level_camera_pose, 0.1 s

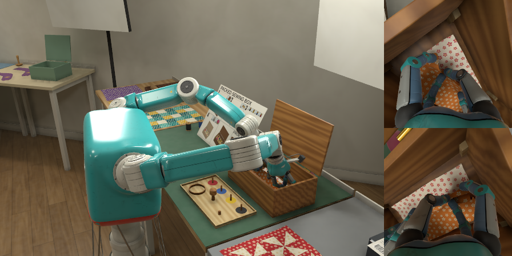R 326 759 1173, 32 94 15, -74 35 -57, 0, tips 0 -3 121, 37 0 123, 0 9 120, -76 0 122. L 259 759 1310, 31 94 15, 75 -34 57, 0, tips 0 -2 121, 37 0 123, 0 -15 120, -75 0 122. Base. Camera 825, -1 40 92, 100 3 0
R581690543532594515426535443000t500500500i500500500m500500500r500500500 L565690577531594515575466557000t500500500i500500500m500500500r500500500 B500500500

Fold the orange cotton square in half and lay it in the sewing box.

R585694545538591518428542444000t500509494i501500500m500487492 L569694580538591518572459556000t500490493i501500500m500514493
